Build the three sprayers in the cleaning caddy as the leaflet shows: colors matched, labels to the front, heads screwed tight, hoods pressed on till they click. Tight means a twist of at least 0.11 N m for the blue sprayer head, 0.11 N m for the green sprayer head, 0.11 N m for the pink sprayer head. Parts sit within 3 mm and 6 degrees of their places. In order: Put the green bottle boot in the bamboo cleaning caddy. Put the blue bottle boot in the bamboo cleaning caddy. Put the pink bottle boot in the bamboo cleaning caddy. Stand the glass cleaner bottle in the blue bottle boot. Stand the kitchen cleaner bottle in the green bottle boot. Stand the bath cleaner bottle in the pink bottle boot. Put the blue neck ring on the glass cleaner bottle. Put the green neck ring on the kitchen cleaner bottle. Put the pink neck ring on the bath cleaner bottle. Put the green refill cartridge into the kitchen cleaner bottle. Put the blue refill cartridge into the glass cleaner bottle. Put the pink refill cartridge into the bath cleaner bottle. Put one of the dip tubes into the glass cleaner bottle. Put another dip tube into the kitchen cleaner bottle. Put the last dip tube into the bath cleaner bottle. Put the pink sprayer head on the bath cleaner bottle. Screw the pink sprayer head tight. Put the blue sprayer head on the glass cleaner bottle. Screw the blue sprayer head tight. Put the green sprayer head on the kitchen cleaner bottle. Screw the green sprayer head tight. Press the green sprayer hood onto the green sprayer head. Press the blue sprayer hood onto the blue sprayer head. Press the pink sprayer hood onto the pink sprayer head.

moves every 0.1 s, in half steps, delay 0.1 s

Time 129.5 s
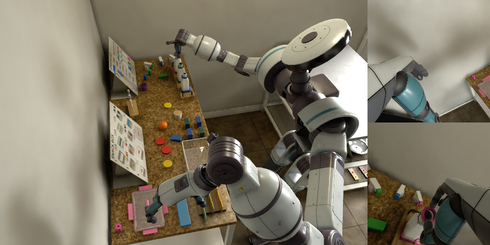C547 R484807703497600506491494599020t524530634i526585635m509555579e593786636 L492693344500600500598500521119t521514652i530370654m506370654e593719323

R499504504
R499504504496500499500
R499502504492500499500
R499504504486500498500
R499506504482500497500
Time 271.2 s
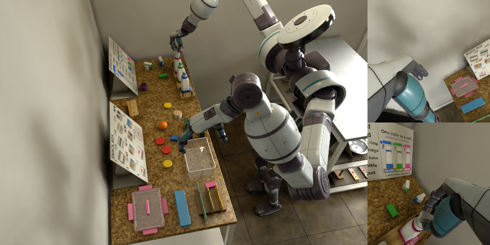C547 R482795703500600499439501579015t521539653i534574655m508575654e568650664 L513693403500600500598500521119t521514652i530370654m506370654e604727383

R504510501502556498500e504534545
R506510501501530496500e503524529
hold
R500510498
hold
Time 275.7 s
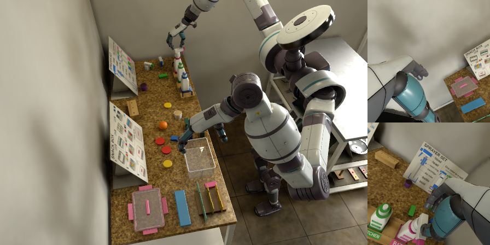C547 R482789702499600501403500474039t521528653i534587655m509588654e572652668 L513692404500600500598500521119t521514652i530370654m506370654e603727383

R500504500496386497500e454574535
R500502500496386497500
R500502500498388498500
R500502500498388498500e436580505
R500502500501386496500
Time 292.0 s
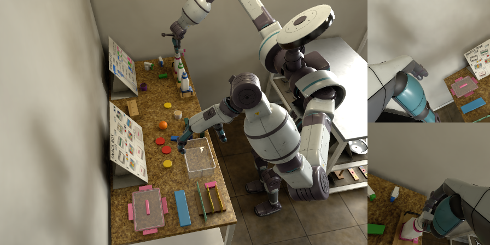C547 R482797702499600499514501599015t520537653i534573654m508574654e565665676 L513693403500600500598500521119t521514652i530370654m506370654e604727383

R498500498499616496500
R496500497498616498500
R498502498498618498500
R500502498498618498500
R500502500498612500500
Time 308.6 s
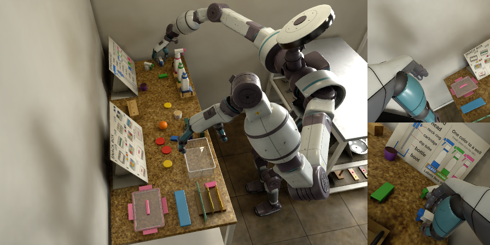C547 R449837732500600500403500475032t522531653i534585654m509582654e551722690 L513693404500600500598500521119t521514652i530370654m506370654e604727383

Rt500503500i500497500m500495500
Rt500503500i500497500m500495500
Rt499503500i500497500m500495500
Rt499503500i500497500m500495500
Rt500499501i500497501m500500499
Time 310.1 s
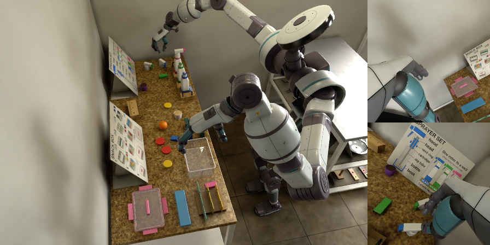C547 R450810729499600500404499471017t522534653i534567655m509575654e557700689 L513693403500600501598500521119t521514652i530370654m506370654e604727383

R537388449500472498500t500503500i500499500m500498500
R547396429498462498500t499499502m500498502
R558420410498452498500t499496503m501499502
R568450396498444498500t500501501
R576478389498438498500t500505500m500495500
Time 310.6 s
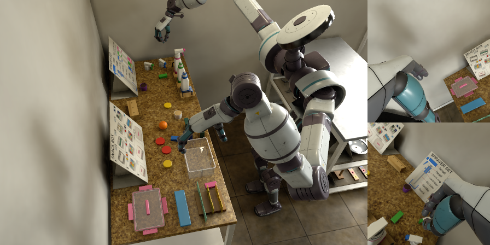C547 R459783714498600500416499446005t521541653i534564654m509570655e569678688 L513693404500600501598500521119t521514652i530370654m506370654e603727383

R576496385498436498500t500506500m500496500
R576502385499436496500
R577506383497436495500t500505500
R577504383496438497500t500503499i500499499m500499499
R577504383496438497500t502516494i498492497m499492496
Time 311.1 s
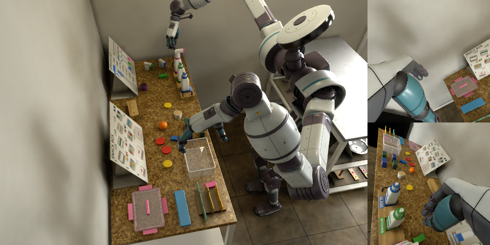C547 R478781684498600500457499410000t521548653i534564655m509565654e579669688 L513692404500600500598500521119t521514652i530370654m506370654e603727383

R571504390498440498500t503528488i496486494m498486493
R566508400499444496500t504533484i495483493m498484491
R556510412499452496500i496484493e489486484
R547512427498460498500e486488485
R538512446498470498500i498483492
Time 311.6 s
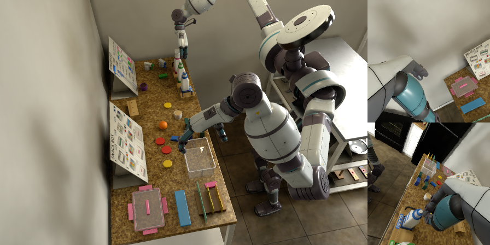C547 R495782657499600499505499400000t520554651i531563654m507561652e581664685 L513693404500600500598500521119t521514652i530370654m506370654e603727383

R527514460496478497500i495485493
R516512476498486498500t505527486i494487493
R508508489
Ri496484492
hold
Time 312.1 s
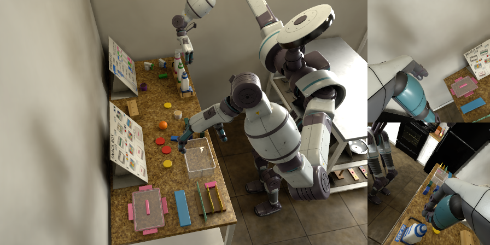C547 R501785648500600498522498403000t521559650i533563654m506560652e579663683 L513692404500600500598500521119t521514652i530370654m506370654e604726383

hold
R486486520500510500500t505519490i499485493m501490494
R470474544500524500500t503499499i501501498m502505499
R451478571500538500500t501474504i502517501m502523503
R440494591500550500500t500465505i502522502m501523503
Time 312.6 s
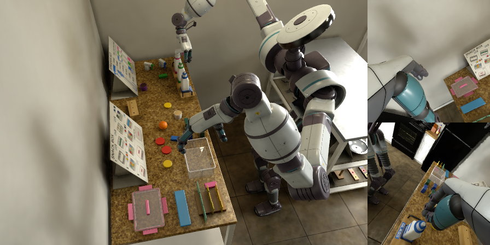C547 R498782652500600498515498401000t521559649i533564654m507561652e580663684 L513693403500600501598500521119t521514652i530370654m506370654e604726383

R429508606500556500500t500468505i501516501m501518502
R426514611500558500500i500512500m501512501
R426520611502560502500m501508500
R427520609502560502500
R427520609502560502500
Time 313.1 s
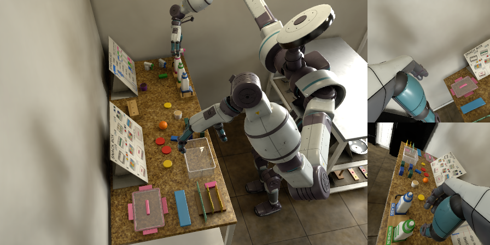C547 R482784679501600498467498406042t522526653i534588655m509588655e578670688 L513693404500600500598500521119t521514652i530370654m506370654e604727383

R427520609504560503500
R427524609504560503500
R427528607504560501500
R429540606504558501500
R433554598504554503500
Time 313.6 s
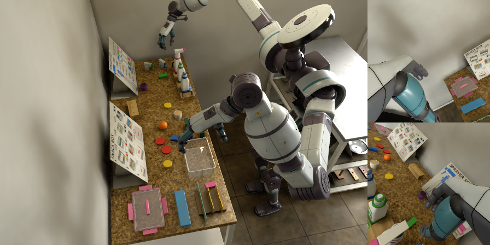C547 R464789707501600498423499436044t522526653i534590655m509590654e570680690 L513692404500600500598500521119t521514652i530370654m506370654e604726383

R441576587504548503500
R449594573504540503500
R465602553504528503500e472586509
R478600535502520502500
R488586520501512504500
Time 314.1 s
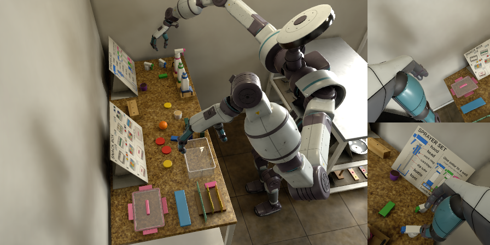C547 R450809728501600499405501469044t522526653i534590655m509591654e557700690 L513693404500600500598500521119t521514652i530370654m506370654e604726383

R492572511
R497558504502502502500
R498544500
R498524498
hold
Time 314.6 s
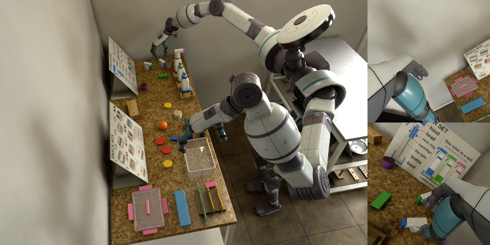C547 R449826732500600499403500475044t522526653i534590655m509591654e554714690 L513692404500600500598500521119t521514652i530370654m506370654e604726383

hold
R502500500
hold
hold
R500490498506486503500
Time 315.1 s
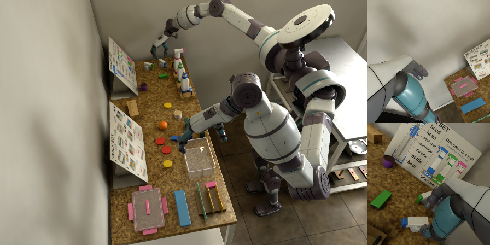C547 R449827732500600500403500475044t522526653i534590655m509591654e554714691 L513692404500600500598500521119t521514652i530370654m506370654e604727383

R500480498513472504500
R501482496517460507500
R503494496517454507500
R504504499515456509500
R502508498513464508500
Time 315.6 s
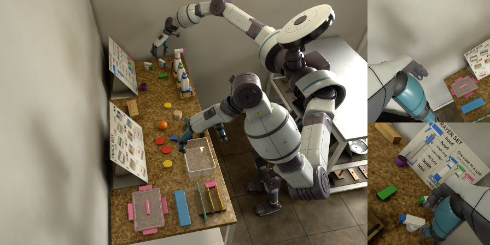C547 R449824732494599510413500451044t522526653i534590655m509591654e556714692 L513693403500600501598500521119t521514652i530370654m506370654e604727383

R502514500509474508500
R502516500505480505500
R502514500504490503500
hold
hold
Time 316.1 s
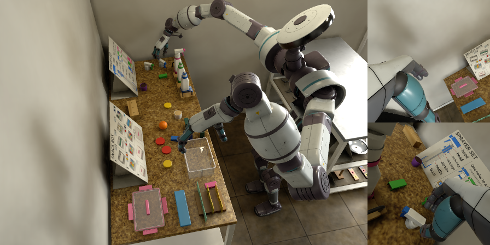C547 R449827732486598516426500433044t522526653i534590655m509591654e556719693 L513693404500600500598500521119t521514652i530370654m506370654e604727383

hold
R500516500
R500534500498498498500
R500542500
R498540500
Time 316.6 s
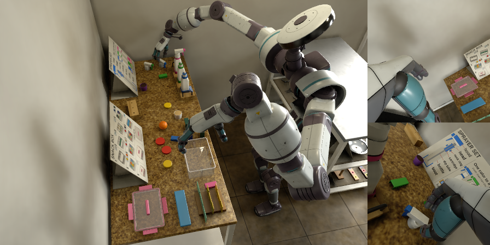C547 R449831732486598515426500432044t522526653i534590655m509591654e555721692 L513693404500600500598500521119t521514652i530370654m506370654e604727383

R500530500
R502522500
R502510500
hold
hold
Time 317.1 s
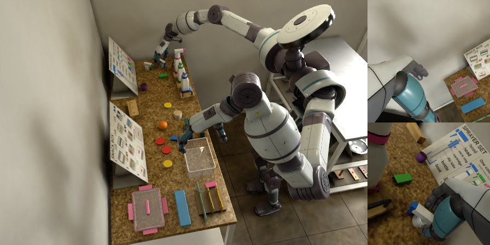C547 R449837732486598515426500432044t522526653i534590655m509591654e553727691 L513692404500600500598500521119t521514652i530370654m506370654e604727383

hold
Rt500506500i500495500m500497500
Rt500507500i500494500m500495500
Rt500507500i500493500m500495500
Rt500505500i500493500m500495500
Rt499504500i500493500m500495500
Rt499504500i500493500m500495500
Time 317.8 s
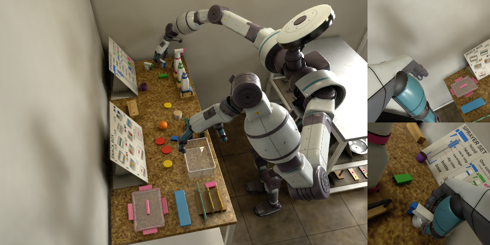C547 R449837732486598515426500432030t522533653i534582655m509585654e553727691 L513693404500600500598500521119t521514652i530370654m506370654e604727383

Rt500504500i500493500m500495500
Rt500505500i500493500m500495500
Rt500500499i500498499m500495500
Rm500495500
Rt501503499i500496499m500500499
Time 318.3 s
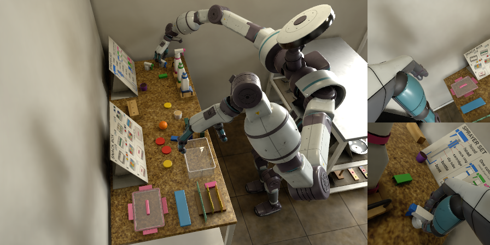C547 R449837732486598515426500432019t521536654i534575656m509577655e553727691 L513693404500600500598500521119t521514652i530370654m506370654e604727383

R500498500t502518496i499489498m500496498
R500484500t503531491i497483495m499490495
R500464500t505539485i496479492m499484493
R500434498m498483492e528456517
R503408494500498500500i496478491e542448527
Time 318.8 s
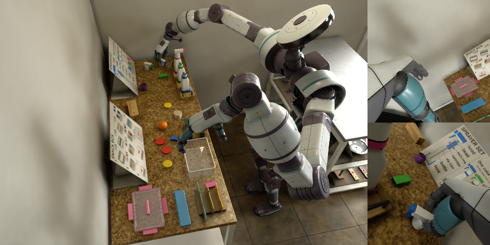C547 R449834732486598515426500433016t520539653i534573656m509577654e554724692 L513693404500600500598500521119t521514652i530370654m506370654e604727383

R506392491500496500500e555446534
R508388487500496500500e561456535
R511394482500494500500e561470537
R513398474498490498500e561484533
R518402467498488498500e565496533
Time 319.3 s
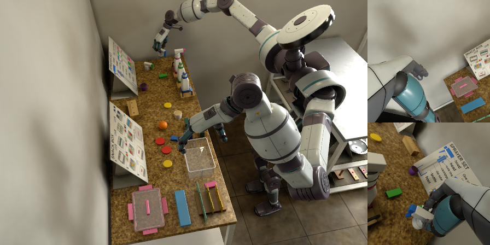C547 R450809729485598515429500430015t520539653i536573655m508577654e569712700 L513693404500600501598500521119t521514652i530370654m506370654e604727383

R523408457498484498500e565514533
R535414439498478500500e571540538
R543418424498472500500e567562538
R556440408500466500500
R564466395498462498500
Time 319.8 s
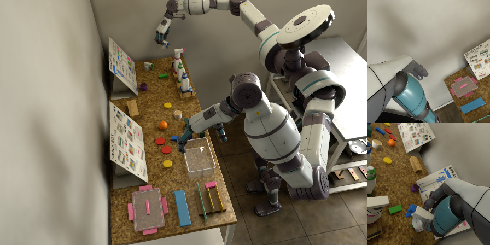C547 R457785715482598512441499419015t520539653i536573655m508577654e586719709 L513692404500600501598500521119t521514652i530370654m506370654e604727383

R566486383498458498500
R569498382498456498500
R571506380498456498500
R571506382496456497500t507537485i494478491
R570506384497456495500
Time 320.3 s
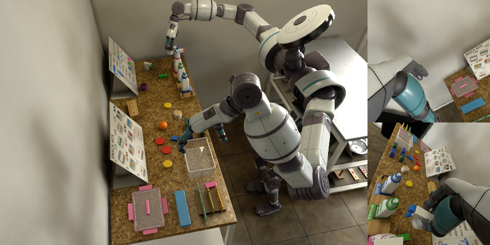C547 R473780686478597506474500404015t520539653i536573655m508577654e597739713 L513693404500600500598500521119t521514652i530370654m506370654e604727383

R568506386497456495500e506506501
R562508395498460498500e500500500
R556512408498466498500e498496500
R547512425496472497500e496492499
R539514440496476497500
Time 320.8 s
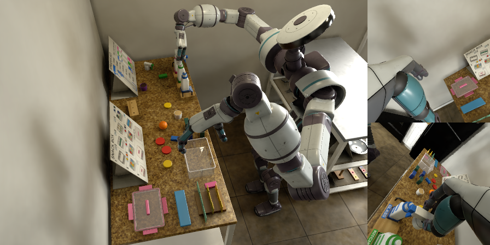C547 R488782657478598498508500400015t520539653i536573655m508576654e599743713 L513693404500600500598500521119t521514652i530370654m506370654e604727383

R528514454496482497500
R519514469498488498500
R511510486498494498500
R505504495
Rt508537484i494477490
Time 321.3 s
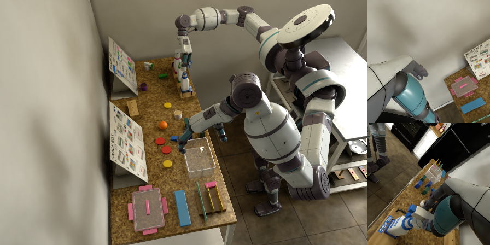C547 R495785647480598494522499402015t520539653i536573655m508576654e598742713 L513693404500600500598500521119t521514652i530370654m506370654e604726383

hold
hold
hold
R500502502498500500500
R499506504492502497500
R499510508490504496500
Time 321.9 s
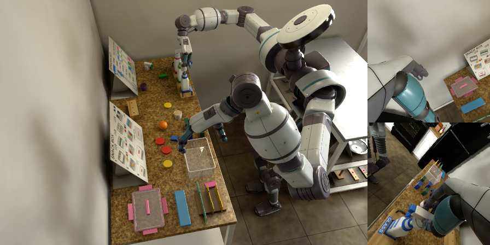C547 R495785646480598493522498403015t520539653i537572655m508576654e598742713 L513693404500600500598500521119t521514652i530370654m506370654e604726383

R499512508489506496500
R499512508489506496500
R499512508490506496500
R499510506490504496500
R499510506491504494500t509537485i493476490
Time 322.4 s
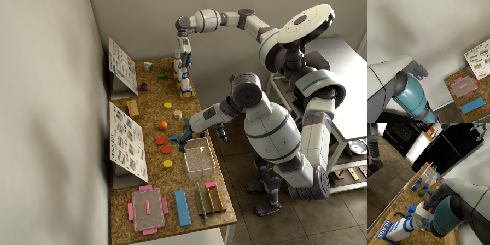C547 R495788648483597485517488402015t520539653i537572655m508576654e600747713 L513692404500600500598500521119t521514652i530370654m506370654e604726383

R499512506491506494500
R501512508490506496500
R501512508490504496500
R499510506492502499500
R500510500
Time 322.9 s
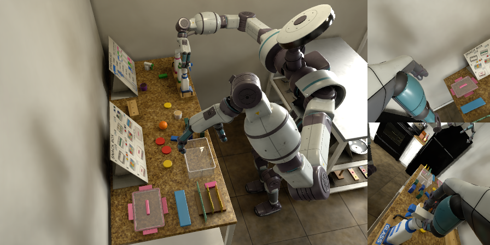C547 R495791650486596477513479403015t521538653i536572655m508576654e601751713 L513693404500600500598500521119t521514652i530370654m506370654e604727383

R500508498
R500506498
R501504496504500501500
R503504494508500501500
R504502490512500502500
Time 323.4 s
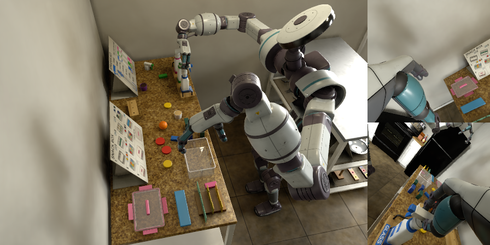C547 R495793649485596476512478403015t521538653i536572655m508576654e602752713 L513693404500600500598500521119t521514652i530370654m506370654e604726383

R504502489515500505500
R502502486519500505500t508538485i493475489m500484493
R505504485521500506500
R502504490515500505500
R501506496
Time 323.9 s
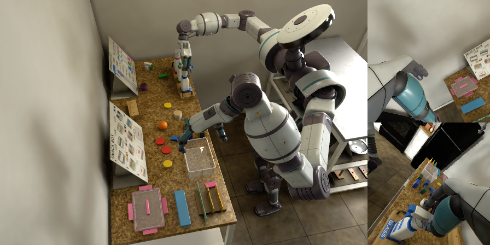C547 R495794647482598491513493401015t521538653i537572655m510576654e601749713 L513692404500600500598500521119t521514652i530370654m506370654e604726383

R500506500
R502508502
hold
R500504500t509538485i491475489
R500500500
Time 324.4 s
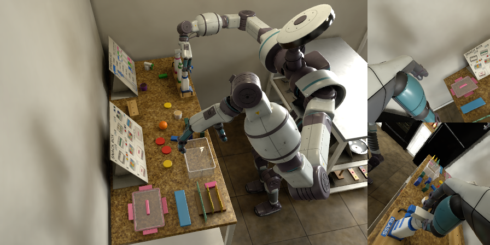C547 R496795647481598493513496401015t521538653i538571655m510576654e602749713 L513692404500600500598500521119t521514652i530370654m506370654e604726383

hold
Ri499477490m498487493
hold
hold
Rt507538485i497475490m499487494
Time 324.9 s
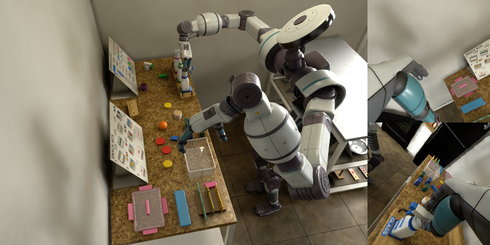C547 R496795647481598493513496401015t523538653i532574656m509574653e601749713 L513692404500600500598500521119t521514652i530370654m506370654e604726383

R498500498500506500500
R498500498500524500500
R501502496498546500500
R501502496498568500500t505537485
R499502496500582502500
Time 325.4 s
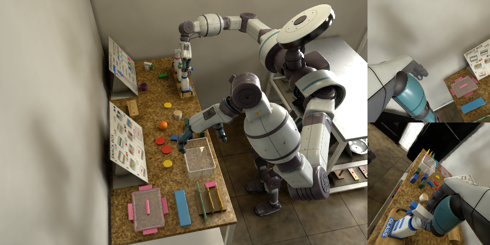C547 R495795646481598497496496400015t523539653i531575656m509574654e605755713 L513693404500600501598500521119t521514652i530370654m506370654e604726383

R499502496500586502500
R497500495500584502500
R497500495500570502500
R497500495499550504500
R498500498499526504500
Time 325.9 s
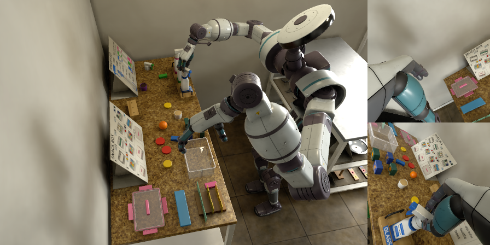C547 R495795646484598510433497426015t522539653i531574656m509574654e616765712 L513693404500600501598500521119t521514652i530370654m506370654e604726383

Rt504537485
hold
hold
hold
R500500500500500500500t502525492i499484494m499491496
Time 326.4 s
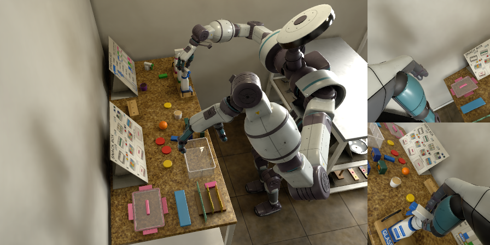C547 R495795646484598512425496434015t522539653i531574656m509574654e617767711 L513692404500600500598500521119t521514652i530370654m506370654e604726383

Rt500506499i500496499m500498499
Rt500499500i500501500m500501500
hold
Rt501500500i500501500m500501500
hold
Rt500497500i499504500m500503500
Rt500494499i500510499m500508500
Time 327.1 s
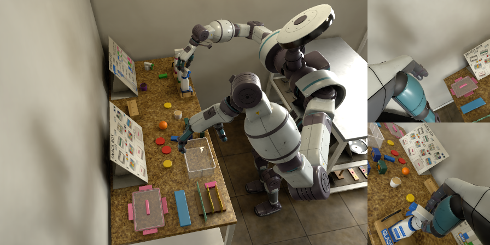C547 R495795646484598512425496434021t522536654i531577656m509577654e617767711 L513693404500600500598500521119t521514652i530370654m506370654e604726383

Rt500491499i501511499m500511500
Rt500494500i503508499
Rt500498500m500503500
Ri502500499
R500494500500498500500
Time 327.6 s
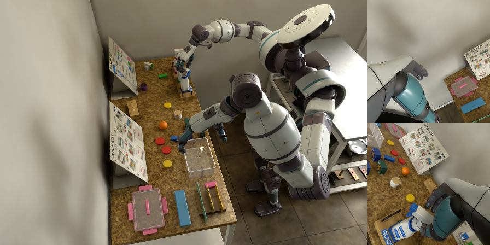C547 R495795646484598512425496434039t522528653i533588655m509587654e617767711 L513693404500600500598500521119t521514652i530370654m506370654e604726383

R500472500500492500500
R500456502500476498500
R500464502498450498500
R500480502499426496500
R499492504499412496500
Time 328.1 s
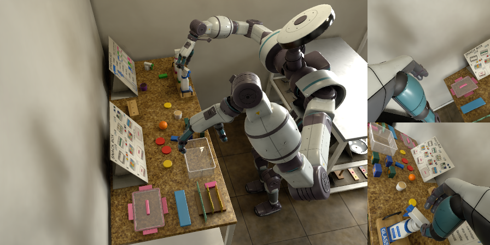C547 R495788646483598507443496418038t522528653i534587654m509587654e615764712 L513692404500600500598500521119t521514652i530370654m506370654e604726383

R497496506499406496500
R497500504499410496500
R495498503501422496500
R498498502501432496500
R500500502501436496500
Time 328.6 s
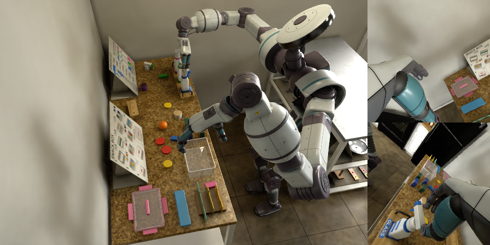C547 R494787646483598494515496401038t522528653i534587654m509587654e600744713 L513693404500600500598500521119t521514652i530370654m506370654e604726383

R499500504503434496500
R497500504503430496500
R496500499503428496500
R496502497503416496500
R496500499504400499500e401424426
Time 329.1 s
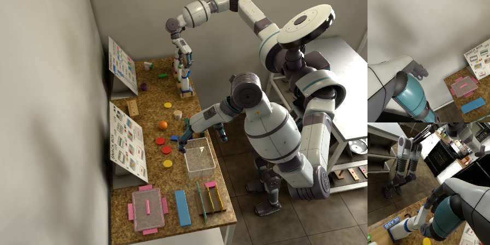C547 R495787646491599487570497429038t522528653i534587654m509587654e580709705 L513693404500600500598500521119t521514652i530370654m506370654e604726383

R496500499506392499500
R496500497506392499500
R498500498506392499500
R500500500506390501500
R498500500508388503500e472444451
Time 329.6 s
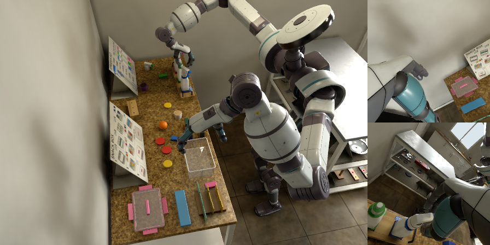C547 R494788646504599486599498516038t522528653i534587654m509587654e559693689 L513693403500600500598500521119t521514652i530370654m506370654e604726383

R498498500508388503500e487436457
R500498498506388503500
R502500498503388505500
R502500500503388507500
R502500502501388506500
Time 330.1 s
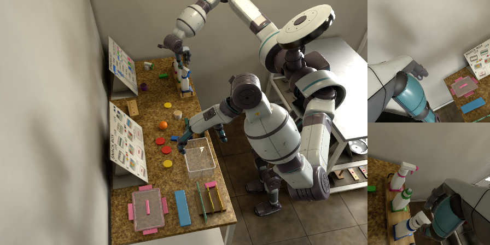C547 R495788646510599496540500592038t522528653i534587654m509587654e558682682 L513693403500600501598500521119t521514652i530370654m506370654e604726383

R502500500499390506500
R502500500499392506500
R500500498499410508500e586556578
R500500498499436506500
R500500498497454504500
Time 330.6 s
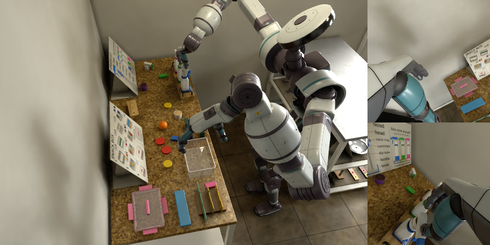C547 R495787647506600503453500589038t522528653i534587654m509587654e576687697 L513692404500600501598500521119t521514652i530370654m506370654e604726383

R500500498497460504500
R500502500497462504500e557566546
R500500500498462502500e555592548
R502500502498466502500
R500502500498470502500e539548523
